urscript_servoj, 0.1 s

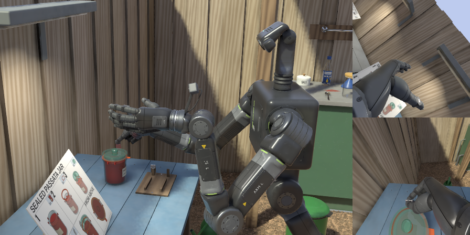R joints 36 8 -15 84 -36 -93 122, 614 -328 1010, 73 -15 -67, -24 -97 -4, 0, tips 15 36 125, 17 50 125, 6 45 63, -10 43 56, -22 42 51. L joints 37 17 12 131 30 -75 94, 499 251 1350, 69 -72 10, -73 -69 2, 96, tips 15 12 123, 21 -106 124, 4 -106 125, -13 -107 122, -28 -104 102. Torso joints 380. Base. Camera 368 1409 1692, 0 -95 -31, -100 0 2
servoj([0.6366, 0.1391, -0.2618, 1.4746, -0.6277, -1.6290, 2.1293]) # right
rq_move(255) # right
set_thumb([0.015, 0.036, 0.125]) # right
set_index([0.017, 0.050, 0.125]) # right
set_middle([0.006, 0.045, 0.063]) # right
set_ring([-0.010, 0.043, 0.056]) # right
set_little([-0.022, 0.042, 0.051]) # right
servoj([0.6491, 0.2897, 0.2155, 2.2835, 0.5172, -1.3100, 1.6458]) # left
rq_move(0) # left
set_thumb([0.015, 0.012, 0.123]) # left
set_index([0.021, -0.106, 0.124]) # left
set_middle([0.004, -0.106, 0.125]) # left
set_ring([-0.013, -0.107, 0.122]) # left
set_little([-0.028, -0.104, 0.102]) # left
set_torso([0.380])
set_base([0.000, 0.000, 0.0000])

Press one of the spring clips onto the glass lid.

servoj([0.6342, 0.1627, -0.3024, 1.4578, -0.5996, -1.6302, 2.1755]) # right
set_thumb([0.018, 0.049, 0.120]) # right
set_index([0.018, 0.039, 0.121]) # right
set_ring([-0.011, 0.042, 0.056]) # right
set_little([-0.021, 0.042, 0.051]) # right
servoj([0.6466, 0.2890, 0.2159, 2.2843, 0.5170, -1.3084, 1.6450]) # left
set_base([0.000, 0.000, 0.0002])
